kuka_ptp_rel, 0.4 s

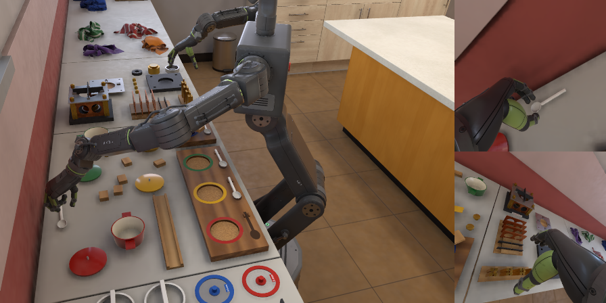R joints 66 91 -69 134 61 -62 50, 388 -335 227, -1 0 -100, 100 0 -1, 96, tips 15 -12 123, 21 106 124, 4 106 125, -13 107 122, -28 104 102. L joints 79 58 -107 72 55 -44 68, 575 474 68, -2 -1 -100, -85 -52 2, 28, tips 15 -25 124, 24 -68 125, 7 -68 125, -10 -40 66, -21 -39 60. Torso joints 456. Base. Camera -30 1344 936, 10 -82 -56, -99 -15 4

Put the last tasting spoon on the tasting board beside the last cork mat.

L: PTP_REL {A1 -0.72, A2 -0.36, A3 0.02, A4 -0.68, A5 -0.26, A6 0.66, A7 0.27}
L: GRIP(28.6)
